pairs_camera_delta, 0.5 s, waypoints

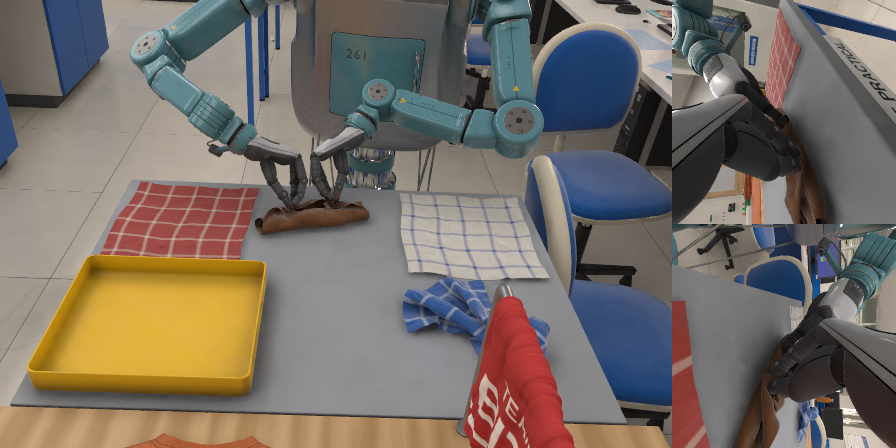R -84 -48 1218, 30 95 1, 91 -30 29, 0, tips 15 38 125, 23 50 126, 4 47 126. L -13 -58 1241, 2 100 -7, 96 0 29, 0, tips 14 -36 125, 21 -47 124, 5 -48 126. Base. Camera 685, 5 -83 -56

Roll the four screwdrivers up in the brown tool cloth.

R: position x=-9 y=+2 z=+0 grip=+30 thumb thumb_x=+0 thumb_y=-16 thumb_z=-1 index index_x=-1 index_y=+22 index_z=+1 middle middle_x=+0 middle_y=+24 middle_z=+1 | L: position x=+8 y=-1 z=+3 grip=+33 thumb thumb_x=+2 thumb_y=+15 thumb_z=+0 index index_x=+0 index_y=-26 index_z=+2 middle middle_x=-1 middle_y=-24 middle_z=+1 | base forward=+0 left=+0 turn_left=+0.0
